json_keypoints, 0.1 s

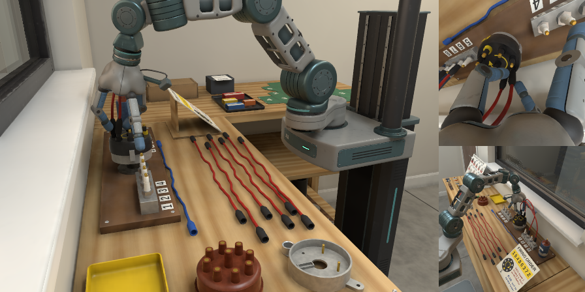R 692 64 1013, 20 -23 -95, 95 30 12, 22, tips 0 -20 157, 122 0 140, 0 21 157, -126 0 136. Base. Camera 755 963 1283, -32 -88 -36, -94 34 -2
{"arm": {"points": [668.2, 91.5, 1127.1, 672.1, 57.4, 1010.2, 711.8, 69.9, 1015.4], "thumb": [0.0, -20.5, 157.5], "index": [122.3, 0.0, 139.8], "middle": [0.0, 20.5, 157.5], "ring": [-126.4, 0.0, 135.8]}, "base": [0.0, 0.0, 0.000]}

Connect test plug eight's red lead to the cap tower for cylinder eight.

{"arm": {"points": [668.3, 90.4, 1136.3, 671.8, 57.6, 1018.9, 712.2, 70.2, 1024.4], "thumb": [0.0, -20.3, 157.3], "index": [123.7, 0.0, 137.9], "middle": [0.0, 20.9, 157.6], "ring": [-129.3, 0.0, 132.7]}}
